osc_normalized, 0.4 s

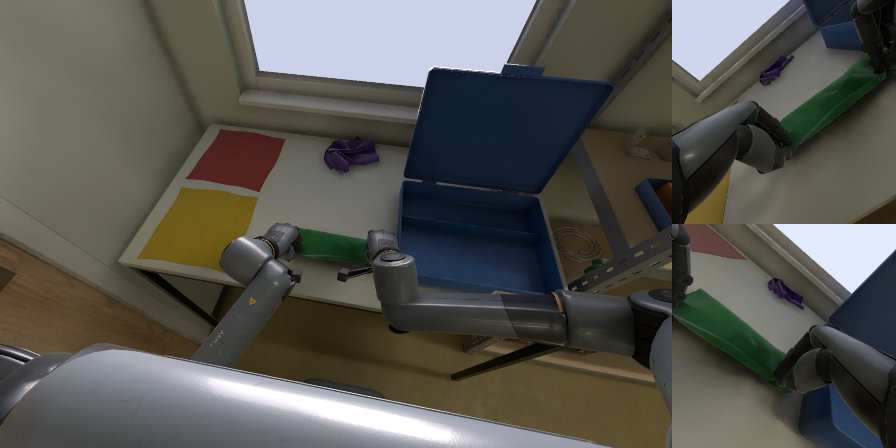R 460 -18 836, 11 6 -99, 99 7 11, 0, tips 13 41 124, 23 47 124, 6 49 125, -13 47 121. L 442 177 833, 10 -6 -99, -99 7 -10, 0, tips 17 -45 121, 25 -59 125, 6 -56 124, -13 -51 121. Base. Head 10 56. Camera 120 12 1476, 55 10 -83, 17 -99 0

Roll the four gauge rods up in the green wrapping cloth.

[0.006, 0.002, 0.032, 0.000, 0.000, 0.000, 1.00, 0.000, 0.000, 0.000, 0.000, 0.000, 0.000, 0.000, 0.000, 0.000, 0.000, 0.000, 0.000, 0.007, -0.001, 0.049, 0.000, 0.000, 0.000, 1.00, 0.000, 0.000, 0.000, 0.000, 0.000, 0.000, 0.000, 0.000, 0.000, 0.000, 0.000, 0.000, 0.000, 0.000, 0.000, 0.000, 0.000]
